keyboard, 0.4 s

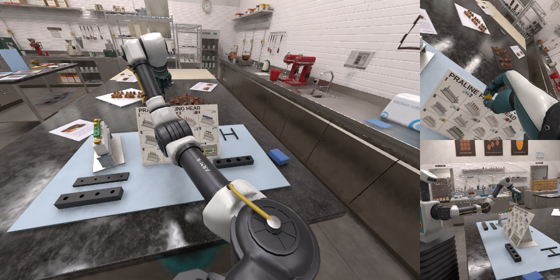R -220 222 652, -1 100 0, -23 0 97, 6, tips 15 37 125, 24 56 125, 6 61 126, -10 43 56, -22 42 51. Base. Head -58 34. Camera 563, 2 58 81, 100 -3 0

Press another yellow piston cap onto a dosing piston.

> d7 r2 x6 B 24 27 3.3
